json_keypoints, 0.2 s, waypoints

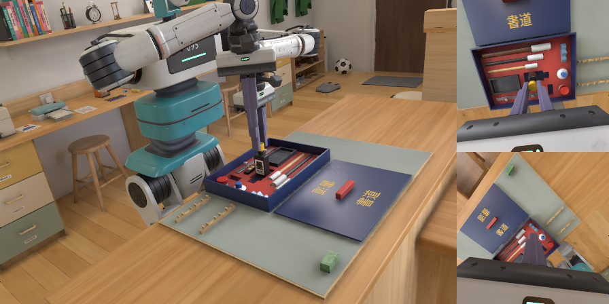R 456 -134 246, 0 -1 -100, -82 -57 1, 0. L 363 -3 116, 0 0 -100, 0 -100 0, 22. Base. Camera 1000 -792 554, -64 66 -41, 75 65 -14
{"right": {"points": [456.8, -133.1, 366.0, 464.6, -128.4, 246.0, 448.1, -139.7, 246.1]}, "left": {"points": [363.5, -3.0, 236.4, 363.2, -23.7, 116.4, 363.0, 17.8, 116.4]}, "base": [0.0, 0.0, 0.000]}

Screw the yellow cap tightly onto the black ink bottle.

{"right": {"points": [457.0, -133.3, 366.5, 464.8, -128.6, 246.4, 448.3, -139.9, 246.6]}, "left": {"points": [362.6, -3.1, 228.0, 362.2, -13.0, 108.0, 362.3, 7.0, 108.0]}, "base": [0.0, -0.1, 0.000]}
